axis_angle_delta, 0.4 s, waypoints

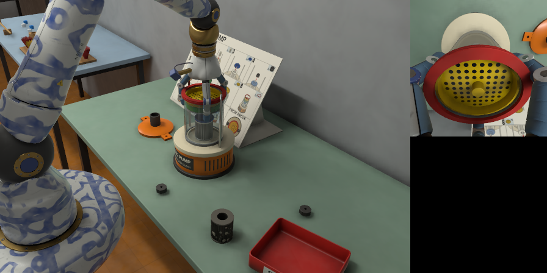R 521 174 186, 2 4 -100, 37 93 5, 103, tips 0 -62 147, 50 29 147, -51 29 147. Base. Camera 85 -644 665, 40 75 -53, 88 -47 0

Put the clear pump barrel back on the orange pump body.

position: 0.0 0.0 0.4; rotation: -0.91 0.42 -0.07 0.4; gripper: 11.4; thumb: 0.0 -0.7 0.0; index: 0.7 0.4 0.0; middle: -0.7 0.4 0.0
base: 0.0 0.0 0.0
